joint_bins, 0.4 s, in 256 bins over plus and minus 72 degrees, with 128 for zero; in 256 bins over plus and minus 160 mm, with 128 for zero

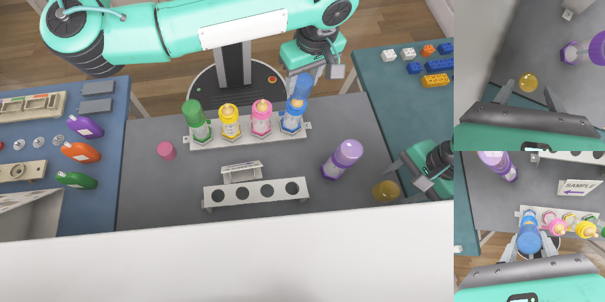R joints 73 1 -89 95 -107 92 -101, 451 136 208, 0 0 -100, 26 -96 0, 46. L joints 84 42 -118 71 106 -50 -52, 677 338 77, 5 -18 -98, -97 -26 0, 65. Torso joints 686. Base. Camera 792 -22 672, -39 -5 -92, 9 99 -9

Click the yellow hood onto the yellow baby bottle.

124 127 123 123 124 123 126 93 121 125 130 121 128 131 125 151 128 128 128 128
